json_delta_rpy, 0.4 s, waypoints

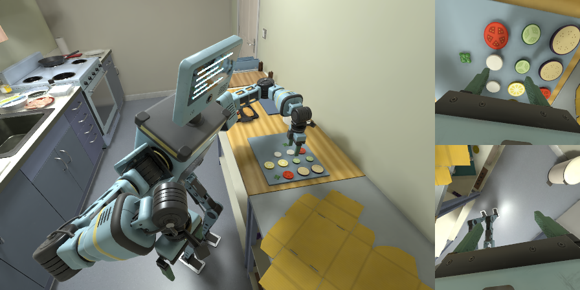R 378 -412 255, 0 0 -100, 0 -100 0, 110. L 467 363 73, -1 0 -100, 59 -81 0, 75. Base. Camera 613 -579 823, -43 65 -62, 86 52 -6

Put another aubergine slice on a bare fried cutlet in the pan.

{"right": {"position": {"x": 0.0, "y": 0.1, "z": 0.5}, "rotation": {"roll": 0.1, "pitch": -0.1, "yaw": 0.0}}, "left": {"position": {"x": 73.6, "y": -76.0, "z": -21.0}, "rotation": {"roll": -0.1, "pitch": -0.3, "yaw": -0.1}}}
